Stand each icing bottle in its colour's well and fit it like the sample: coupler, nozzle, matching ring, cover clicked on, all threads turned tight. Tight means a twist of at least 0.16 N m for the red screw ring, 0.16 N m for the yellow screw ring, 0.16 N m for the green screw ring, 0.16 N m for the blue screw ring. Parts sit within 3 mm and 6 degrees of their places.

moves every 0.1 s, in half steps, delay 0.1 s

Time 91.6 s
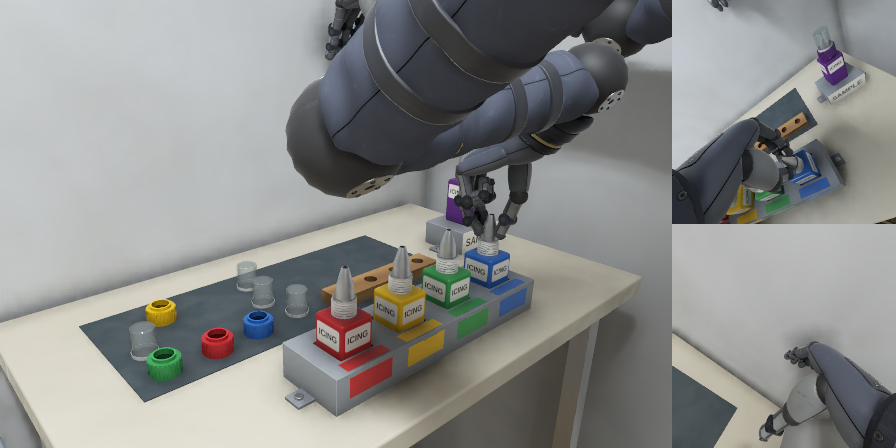C520 R509513489500600500430500571096t515488623i521606624m504606625r487607622l472604602e598501459 L551563426500600500570500429011t515466624i524440625m506441625r490457556l478458551e503521361

Lt500502500i500497500m500497500
Lt500503500i500496500m500496500
Lt500508500i500492500m500491500r500501502l500501501
L500490500t500515500i500485500m500484500r500503503l501503503
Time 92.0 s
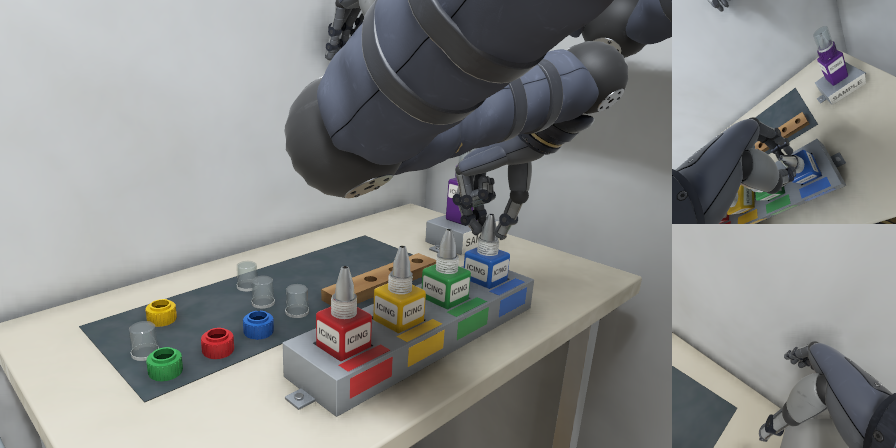C520 R509513489500600500430500571096t515488623i521606624m504606625r487607622l472604602e598501459 L551562426500600500570500429016t515469625i524437625m506438625r490457556l478458551e503521361

L500470500t500514499r500502506l500501504
L480452494t500510500m500491500r500501504l500501503e477478502
L444444481t500504500r500500503l500501506e445470483
L408456469r500500502
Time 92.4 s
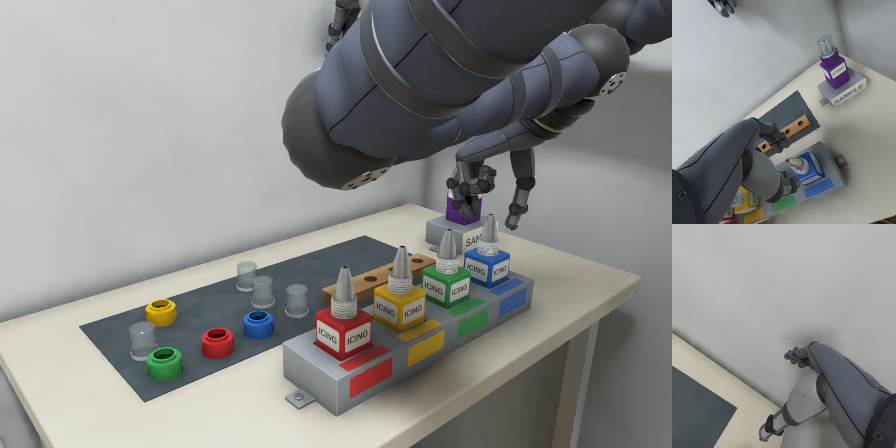C520 R509513489500600500430500571096t515488623i521606624m504606625r487607622l472604602e598501459 L549556425500600500570500429046t515483624i524423625m506423626r490460561l478460554e501518361

L387480461r500500502
L380502459r500500502
L381516458r500500502e422480403
L382526459r500500502e432478399
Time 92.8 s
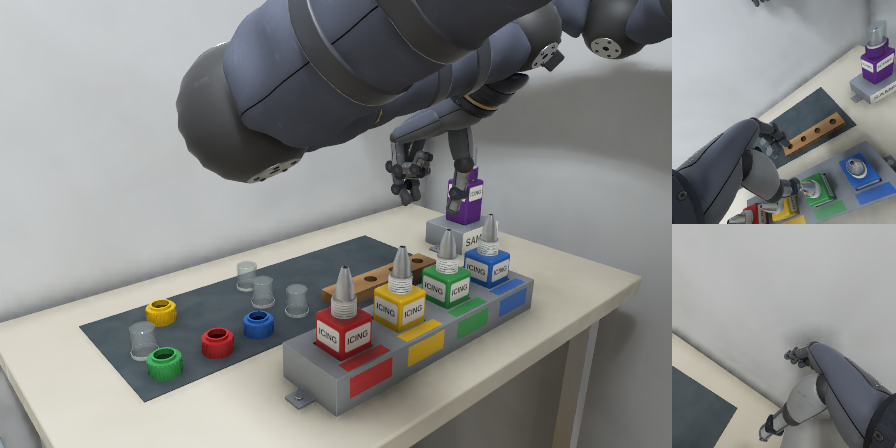C520 R509514489500600500430500571096t515488623i521606624m504606625r487607622l472604602e598501459 L527551418500600500570500429048t515485625i524422625m506422626r490460563l478461559e484514347

L384532461r500500502e445480398
L387536461e458482400
L387540461e468482404
L388546463e476484410
